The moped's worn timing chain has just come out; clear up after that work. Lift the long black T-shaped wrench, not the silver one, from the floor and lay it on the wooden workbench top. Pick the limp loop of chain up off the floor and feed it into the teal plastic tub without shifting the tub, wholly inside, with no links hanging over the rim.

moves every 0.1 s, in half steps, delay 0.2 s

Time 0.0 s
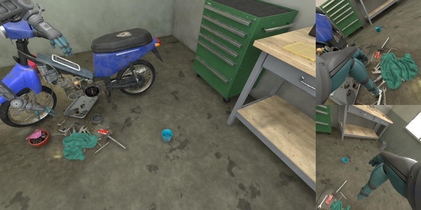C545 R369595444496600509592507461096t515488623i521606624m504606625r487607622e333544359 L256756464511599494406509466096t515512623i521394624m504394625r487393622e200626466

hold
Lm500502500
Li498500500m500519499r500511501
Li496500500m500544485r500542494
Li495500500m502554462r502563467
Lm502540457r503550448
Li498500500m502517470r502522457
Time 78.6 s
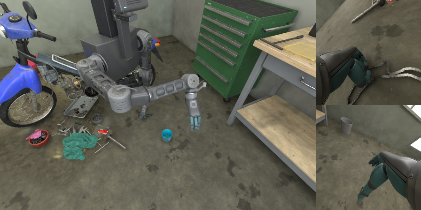C545 R546670389506600508514507401096t515488623i521606624m504606625r487607622e455619376 L453841536504599513526487596003t517466606i518440607m507457574r490460566e467701548

Lt500503500i500504501
hold
Li500504501
Li500504501
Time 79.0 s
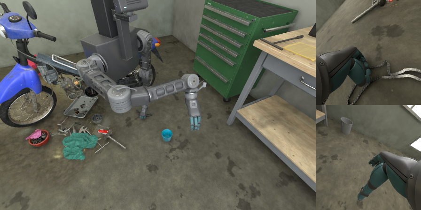C545 R546670389506600508514507401096t515488623i521606624m504606625r487607622e455619376 L453841535504599513526487596000t517466607i519444607m507457574r490460566e467701548

Li500504501
Lt500497499i500501500m499500499
Lt501494498i501502499m500500497r500500497
hold
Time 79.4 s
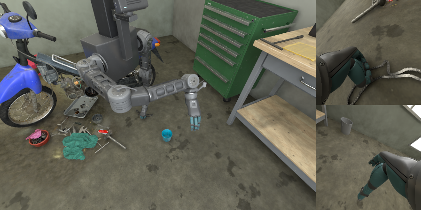C545 R546669389506600508514507401096t515488623i521606624m504606625r487607622e455619376 L453841535504599513526486595000t517467606i519448607m507457574r490460566e467701548

Lm500500497r500500497
Lm500500497r500500497
Li500503499m500500497r500500497
Lm500500497r500500497
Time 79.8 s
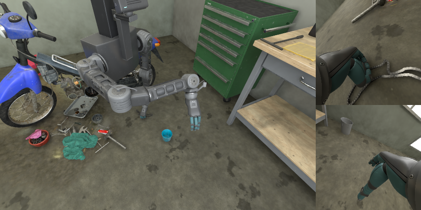C545 R546669389506600508514507401096t515488623i521606624m504606625r487607622e455619376 L453841536504599513526486595000t518464606i520448607m506457570r490460562e467701548

L500500504m500500497r500499498
L500498502
L500498500m500499498r500499499
L498498492
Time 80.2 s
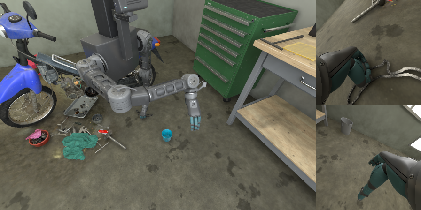C545 R546670389506600508514507401096t515488623i521606624m504606625r487607622e455619376 L453841536504599513527486595000t518464606i519448608m507457566r490459559e468701550

L495498482t500496499i501504498m500499498r500499499
L493500472
L492500466
L492500460
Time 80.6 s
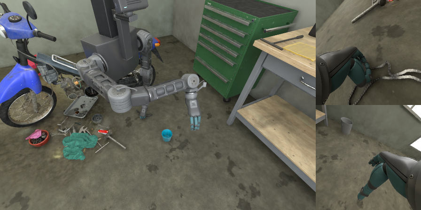C545 R546669389506599508514507401096t515488623i521606624m504606625r487607622e455619376 L452841533504599514527486595000t518464606i520448608m507455564r490458558e468701552

L490500449
L490500449i500503498
L492500452
L494500460
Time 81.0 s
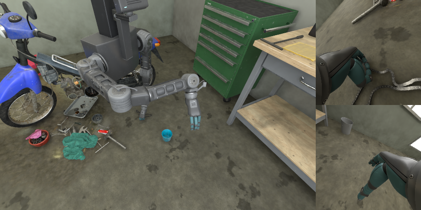C545 R546670389506599508514507401096t515488623i521606624m504606625r487607622e455619376 L451840527504599514526485595000t518465607i520449607m507455564r490458558e468701550

L496500468
L495502478
hold
hold
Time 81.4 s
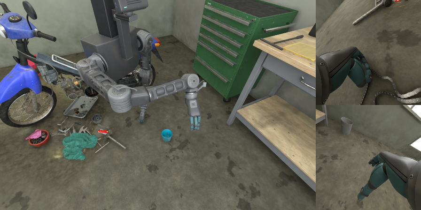C545 R546670389506599508514507401096t515488623i521606624m504606625r487607622e455619376 L450840521504599514527486595000t517466607i520449607m507455564r490458558e467701548

L498500494
hold
hold
hold
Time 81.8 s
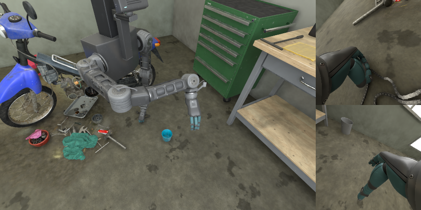C545 R546670389506599508514507401096t515488623i521606624m504606625r487607622e455619376 L450840521504599514527486595000t517465607i520449607m507455564r490458558e467701548

L498500496
hold
L498498498498502500500
L500498500
L500498502
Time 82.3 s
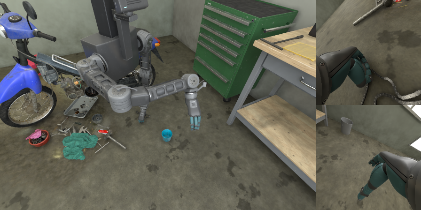C545 R546670389506599508514507401096t515488623i521606624m504606625r487607622e455619376 L450840521504599514527486595000t517465607i520449607m507455564r490458558e467701548

L500498502
L500498502498500502500
hold
Li500502499
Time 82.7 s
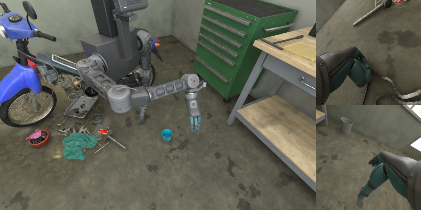C545 R546669389506599508514507401096t515488623i521606624m504606625r487607622e455619376 L450840521504599513527487595000t517464607i520449608m507455564r490458558e468701549

Lt501497498m500500502
Lr500500501
Lm500501503r500500502
hold
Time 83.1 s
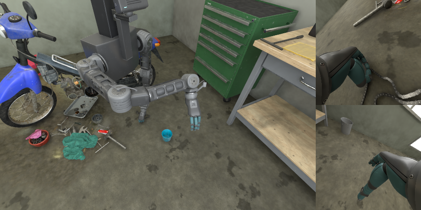C545 R546669389506600508514507401096t515488623i521606624m504606625r487607622e455619376 L450840521503599512527488595000t518464607i519448608m507455565r490458558e468701549

hold
hold
hold
hold
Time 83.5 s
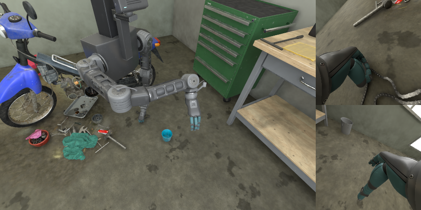C545 R546670389506599508514507401096t515488623i521606624m504606625r487607622e455619376 L450840521503599512528488595000t518464607i519448608m507456567r490458560e468701549

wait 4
Lt500497498
hold
hold
L500496500496500502500
L500490500490500504500
L502482500482500507500
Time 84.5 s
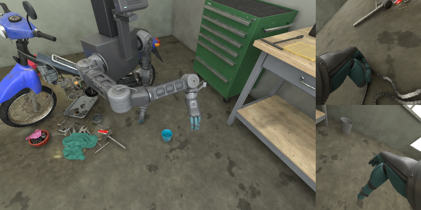C545 R546670389506600508514507401096t515488623i521606624m504606625r487607622e455619376 L450840521503599511528489595000t518464607i519448608m507456567r490458560e468701549

L500476502475500513500
L500468498469500517500
L498462496465500516500
L496456492463500516500
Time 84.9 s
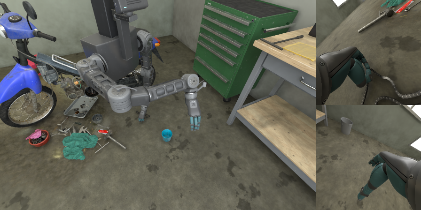C545 R546670389506599508514507401096t515488623i521606624m504606625r487607622e455619376 L449835520495600495528506596000t518464607i519448608m507456567r490458560e471701552

L495450488463500518500
L494444490463500518500
L496438492463500518500t500496498i501503498m500499499r500500499
L498434498463500518500t500495498i501504497m500499498
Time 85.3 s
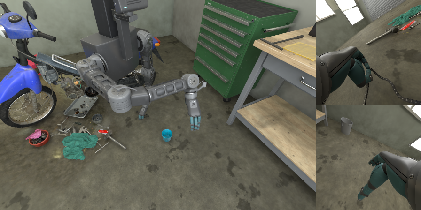C545 R546670389506600508514507401096t515488623i521606624m504606625r487607622e455619376 L448825517484594471525533591000t518464607i519448608m507456567r490458560e472700554

L502434504463500518500m500499498r500500498
L506432510463500516500t500494497i500505497m500500497r500499498
L505430512463500516500t500493497m500500498r500499498
L509426518465500516500m500500498
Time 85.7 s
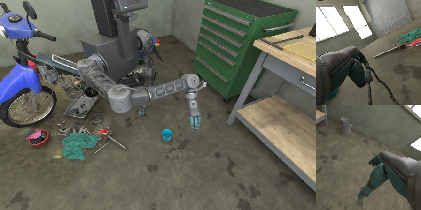C545 R546670389506599508514507401096t515488623i521606624m504606625r487607622e455619376 L448812517473581448520557580000t517464607i519448608m507455565r490458558e474699557

L511424525465500518500i501506496r500500499
L515420531463500518500
L516418537463500518500
L520418543463500516500
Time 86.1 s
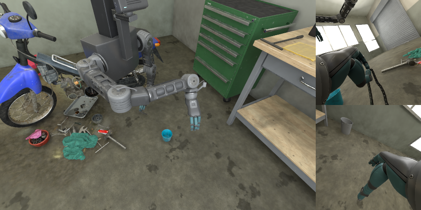C545 R546670389506599508514507401096t515488623i521606624m504606625r487607622e455619376 L450796521464563431512577563000t517464607i519448608m507455563r490457556e476698562

L524416549463498516500
L522412545463498516500i501503499
L516404535465500516500e539472554
L511398521467500516500
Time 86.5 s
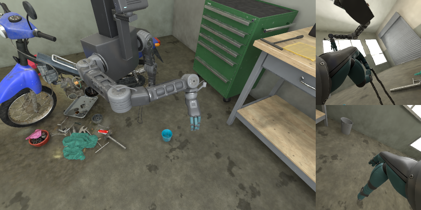C545 R546670389506600508514507401096t515488623i521606624m504606625r487607622e455619376 L454778529459539418502591542000t517464608i520451605m507455563r490457556e479696567

L507396512471500513500t501492496i500504499
L506404500478494499500
L504416490485488485500
L507440484491486486500
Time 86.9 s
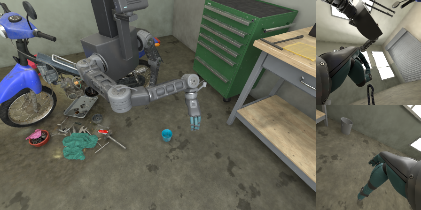C545 R546669389506599508514507401096t515488623i521606624m504606625r487607622e455619376 L455757531458520411496597524000t517461606i520451607m507455563r490457556e489686582

L505472488
L502494492498496498500
hold
Lt501496498i500501499m500499499r499499499
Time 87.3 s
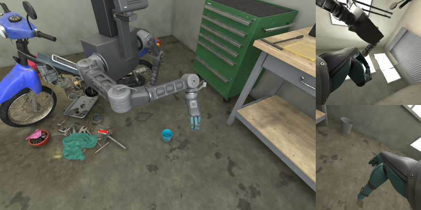C545 R546670389506599508514507401096t515488623i521606624m504606625r487607622e455619376 L457750529465519408501598520000t517461606i520451607m507455563r490457556e493680588

Lt501497499m500500501r500500501
Lt501498499i500500499m500501503r500501502
Li500501500m500501504r500502503
Li500501500m500500503r500501503
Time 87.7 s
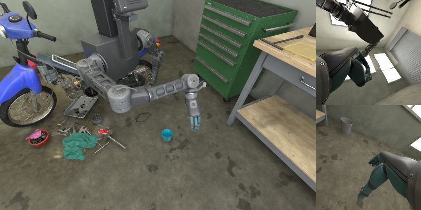C545 R546670389506599508514507401096t515488623i521606624m504606625r487607622e455619376 L457750529466519408501598520000t517461606i519450607m507456564r490457557e492680588

Lm500500502
Lm500500502
hold
hold
